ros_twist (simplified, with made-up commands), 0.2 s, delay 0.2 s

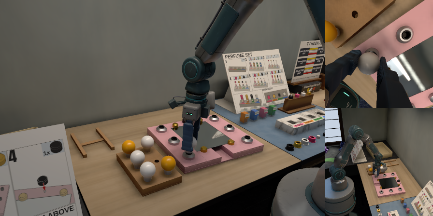R 443 155 76, 0 0 -100, 68 -73 0, 41. Base. Camera -195 572 514, 83 -40 -39, -42 -91 4

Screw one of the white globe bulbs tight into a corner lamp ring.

twist: {linear: {x: 0.000, y: 0.001, z: 0.000}, angular: {x: 0.03, y: -0.01, z: 0.00}}
gripper: {position: 0.031}
cmd_vel: {linear: {x: 0.000, y: 0.000}, angular: {z: 0.00}}
